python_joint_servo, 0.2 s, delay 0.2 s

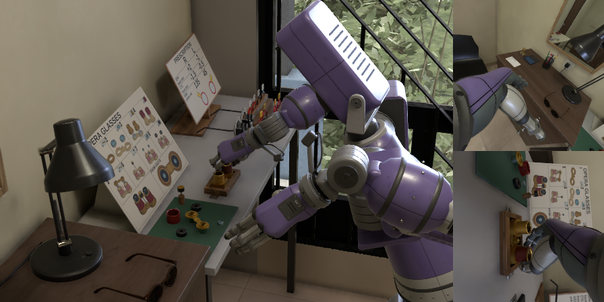R joints 110 91 -109 124 18 -44 27, 468 -419 51, 32 -56 -76, 87 50 0, 32, tips 15 22 124, 24 70 125, 6 70 126, -10 42 56. L joints 102 138 -38 134 121 -61 81, 296 363 382, 48 -57 -67, -62 -76 20, 96, tips 15 12 123, 21 -106 124, 4 -106 125, -13 -107 122. Torso joints 419. Base. Camera 162 1536 1169, 14 -87 -48, -99 -14 -2
right.servo_j([1.924, 1.587, -1.898, 2.170, 0.309, -0.766, 0.465])
right.gripper.move(0.032)
right.move_thumb(0.015, 0.022, 0.124)
right.move_index(0.024, 0.070, 0.125)
right.move_middle(0.006, 0.070, 0.126)
right.move_ring(-0.010, 0.042, 0.056)
left.servo_j([1.779, 2.401, -0.669, 2.338, 2.118, -1.062, 1.407])
left.gripper.move(0.096)
left.move_thumb(0.015, 0.012, 0.123)
left.move_index(0.021, -0.106, 0.124)
left.move_middle(0.004, -0.106, 0.125)
left.move_ring(-0.013, -0.107, 0.122)
torso.move(0.419)
base.move(0.000, 0.000, 0.000)

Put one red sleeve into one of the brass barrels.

right.servo_j([1.918, 1.586, -1.901, 2.164, 0.299, -0.751, 0.469])
right.gripper.move(0.018)
right.move_thumb(0.015, 0.025, 0.124)
right.move_index(0.024, 0.068, 0.125)
right.move_middle(0.006, 0.068, 0.125)
